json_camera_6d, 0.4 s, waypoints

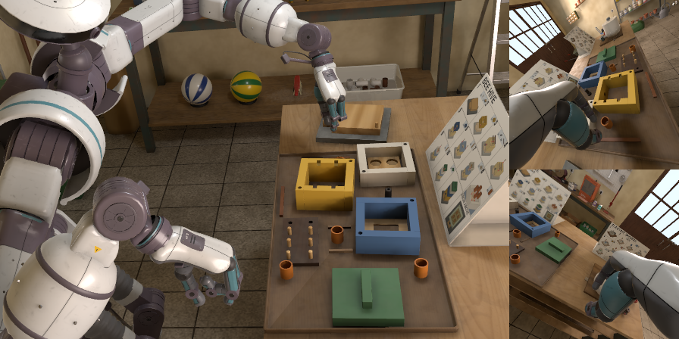R -72 225 1050, 9 82 57, 99 -3 -13, 17, tips 21 32 154, 23 84 155, 9 55 93. L 225 -139 1755, 11 82 57, -39 -49 78, 7, tips 21 -38 153, 23 -77 155, 9 -54 92. Base. Camera 1054, -10 -82 -57
{"right": {"position": [-0.072, 0.225, 1.050], "rotation": [0.087, -0.579, 0.811, 0.992, -0.026, -0.125], "gripper": 0.017, "thumb": [0.021, 0.032, 0.154], "index": [0.023, 0.084, 0.155], "middle": [0.009, 0.055, 0.093]}, "left": {"position": [0.225, -0.139, 1.755], "rotation": [-0.913, 0.312, -0.264, -0.392, -0.486, 0.781], "gripper": 0.007, "thumb": [0.021, -0.038, 0.153], "index": [0.023, -0.077, 0.155], "middle": [0.009, -0.054, 0.092]}, "base": [0.000, 0.000, 0.000]}

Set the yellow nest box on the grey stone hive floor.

{"right": {"position": [-0.072, 0.225, 1.050], "rotation": [0.087, -0.579, 0.811, 0.992, -0.027, -0.125], "gripper": 0.018, "thumb": [0.021, 0.032, 0.154], "index": [0.023, 0.084, 0.155], "middle": [0.009, 0.054, 0.093]}, "left": {"position": [0.200, -0.067, 1.655], "rotation": [-0.991, 0.043, 0.123, 0.075, -0.580, 0.811], "gripper": 0.007, "thumb": [0.021, -0.038, 0.153], "index": [0.023, -0.078, 0.155], "middle": [0.009, -0.054, 0.092]}, "base": [0.000, 0.000, 0.000]}
